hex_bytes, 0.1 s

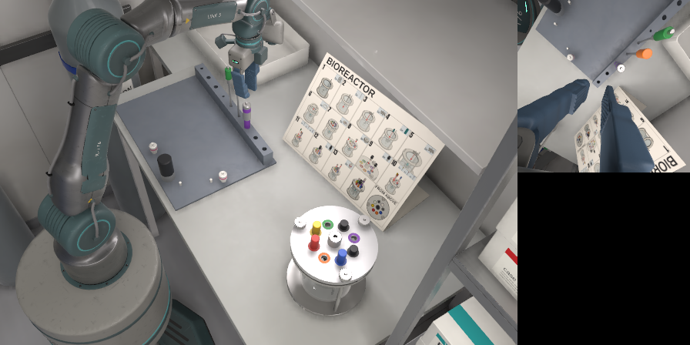R -23 956 1005, 0 100 -2, 52 1 85, 25. Base. Camera 1223, 0 80 60, 100 0 0

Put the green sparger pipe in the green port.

9398BA8337F880790AB9B800800800
